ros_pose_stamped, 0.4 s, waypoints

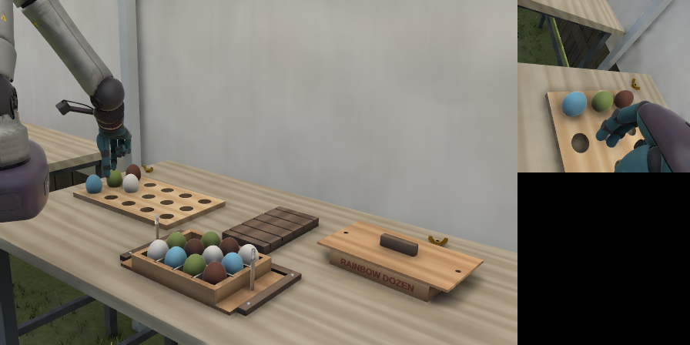R 303 352 112, -2 0 -100, 24 97 -1, 50, tips 15 14 125, 24 79 126, 6 80 126, -10 40 66, -21 39 60. Base. Camera 153 -1003 515, 37 88 -29, 93 -37 3
pose: {position: {x: 0.3027, y: 0.3524, z: 0.1115}, orientation: {x: -0.119, y: -0.993, z: 0.003, w: 0.012}}
gripper: {position: 0.0503}
thumb: {thumb_x: 0.0148, thumb_y: 0.0143, thumb_z: 0.1245}
index: {index_x: 0.0238, index_y: 0.0791, index_z: 0.1258}
middle: {middle_x: 0.0061, middle_y: 0.0801, middle_z: 0.1256}
ring: {ring_x: -0.0098, ring_y: 0.0399, ring_z: 0.0659}
little: {little_x: -0.0211, little_y: 0.0387, little_z: 0.0599}
base: {forward: 0.0000, left: 0.0000, turn_left: 0.000}

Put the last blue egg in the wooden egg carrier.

pose: {position: {x: 0.2743, y: 0.4593, z: 0.0925}, orientation: {x: -0.119, y: -0.993, z: -0.001, w: 0.002}}
gripper: {position: 0.0506}
thumb: {thumb_x: 0.0149, thumb_y: 0.0142, thumb_z: 0.1245}
index: {index_x: 0.0238, index_y: 0.0793, index_z: 0.1258}
middle: {middle_x: 0.0061, middle_y: 0.0801, middle_z: 0.1255}
ring: {ring_x: -0.0099, ring_y: 0.0399, ring_z: 0.0658}
little: {little_x: -0.0209, little_y: 0.0386, little_z: 0.0599}
